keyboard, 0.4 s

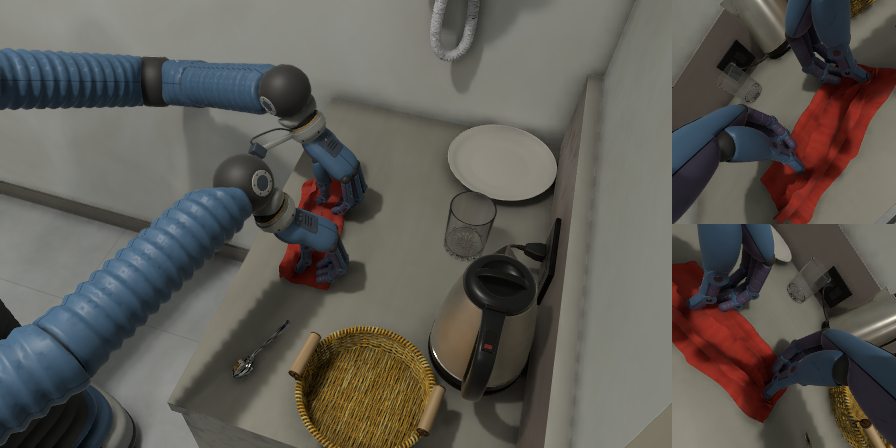R -49 834 599, -6 100 0, 100 6 -3, 20, tips 14 24 144, 23 58 142, 6 59 142, -11 59 137. L -18 835 746, -5 100 3, -89 -6 46, 20, tips 15 -24 145, 23 -59 142, 6 -59 142, -11 -60 137. Camera 1613, 0 77 64, 100 1 0

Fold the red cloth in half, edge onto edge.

R> f4 thumb 1 -1 0 index 0 1 0 middle 0 1 0 ring 0 1 0 L> f3 thumb 0 1 0 index 0 -1 1 middle 0 -1 1 ring 0 -1 0
